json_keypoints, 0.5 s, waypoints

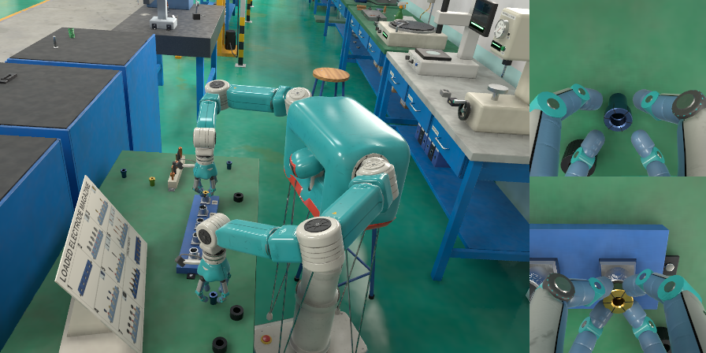R 403 -192 64, -1 1 -100, -89 -45 1, 15, tips 0 -14 121, 15 0 121, 0 14 122, -14 0 121. L 474 261 37, 1 0 -100, 45 -90 1, 37, tips 0 26 123, 25 0 123, 0 -25 123, -26 0 123. Base. Camera 672 1128 936, -30 -81 -51, -95 31 7
{"right": {"points": [404.3, -193.7, 183.8, 418.5, -184.3, 63.7, 387.1, -200.3, 64.0], "thumb": [0.0, -14.3, 121.1], "index": [14.6, 0.0, 121.4], "middle": [0.0, 14.4, 121.8], "ring": [-14.0, 0.0, 121.1]}, "left": {"points": [473.7, 261.3, 157.0, 487.2, 235.0, 37.2, 461.7, 286.5, 36.8], "thumb": [0.0, 25.7, 123.1], "index": [25.4, 0.0, 123.1], "middle": [0.0, -25.2, 122.7], "ring": [-25.6, 0.0, 123.1]}, "base": [0.0, 0.0, 0.000]}

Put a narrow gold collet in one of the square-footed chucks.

{"right": {"points": [404.7, -194.0, 183.4, 412.2, -188.2, 63.4, 394.2, -197.4, 63.5], "thumb": [0.0, -0.3, 113.1], "index": [-6.5, -1.0, 109.3], "middle": [0.0, -6.6, 108.8], "ring": [5.8, -1.0, 110.3]}, "left": {"points": [473.8, 260.8, 158.2, 487.3, 234.5, 38.4, 461.8, 285.9, 37.9], "thumb": [0.0, 24.9, 123.1], "index": [25.1, 0.0, 123.3], "middle": [0.0, -25.3, 122.6], "ring": [-25.9, 0.0, 123.2]}, "base": [0.2, 0.0, 0.000]}
